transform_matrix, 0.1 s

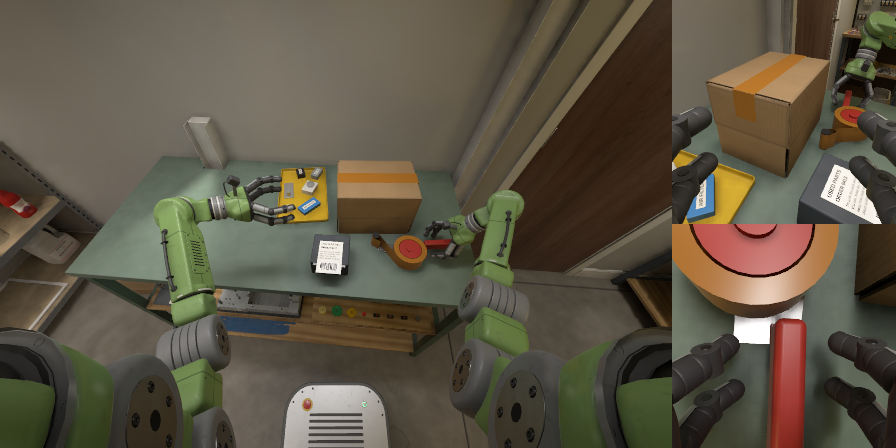R 573 -340 893, 11 44 -89, 98 12 18, 60, tips 19 -38 147, 18 38 146, -18 38 147, -18 -38 147. L 584 145 1113, 41 -89 -21, -91 -42 0, 100, tips 19 58 146, 18 -58 147, -18 -58 147, -18 58 147. Base. Head 0 52. Camera 109 -1 1607, 61 0 -79, 0 -100 0
right matrix: -0.181 0.977 0.111 0.573 0.892 0.115 0.438 -0.340 0.415 0.178 -0.892 0.893; gripper: 0.060; thumb: 0.019 -0.038 0.147; index: 0.018 0.038 0.146; middle: -0.018 0.038 0.147; ring: -0.018 -0.038 0.147
left matrix: 0.085 -0.908 0.411 0.584 -0.192 -0.419 -0.887 0.145 0.978 -0.004 -0.210 1.113; gripper: 0.100; thumb: 0.019 0.058 0.146; index: 0.018 -0.058 0.147; middle: -0.018 -0.058 0.147; ring: -0.018 0.058 0.147
base: 0.000 0.000 0.000
head: -0.001 0.908

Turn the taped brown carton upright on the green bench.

right matrix: -0.181 0.977 0.111 0.571 0.892 0.115 0.438 -0.345 0.415 0.178 -0.892 0.902; gripper: 0.061
left matrix: 0.085 -0.908 0.411 0.584 -0.191 -0.419 -0.888 0.145 0.978 -0.003 -0.209 1.113; thumb: 0.019 0.058 0.147
base: 0.000 0.000 -0.001
head: -0.004 0.907
